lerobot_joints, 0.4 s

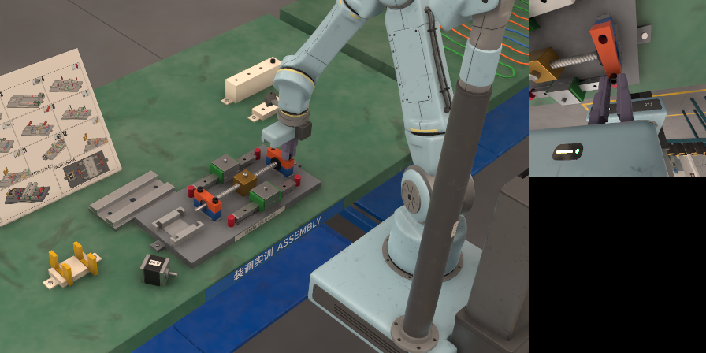R joints 22 25 31 132 -35 33 -159, 426 22 81, 0 0 -100, 0 -100 0, 11. Torso joints 526. Base. Camera -554 1141 1217, 53 -56 -63, -70 -71 4
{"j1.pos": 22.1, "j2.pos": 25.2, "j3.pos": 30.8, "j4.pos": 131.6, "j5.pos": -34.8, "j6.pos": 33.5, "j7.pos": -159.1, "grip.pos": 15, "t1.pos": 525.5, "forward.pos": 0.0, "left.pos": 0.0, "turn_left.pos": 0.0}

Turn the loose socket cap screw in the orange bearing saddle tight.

{"j1.pos": 19.5, "j2.pos": 24.6, "j3.pos": 27.6, "j4.pos": 131.8, "j5.pos": -32.0, "j6.pos": 32.4, "j7.pos": -149.0, "grip.pos": 1, "t1.pos": 525.4, "forward.pos": 0.0, "left.pos": -0.2, "turn_left.pos": 0.0}
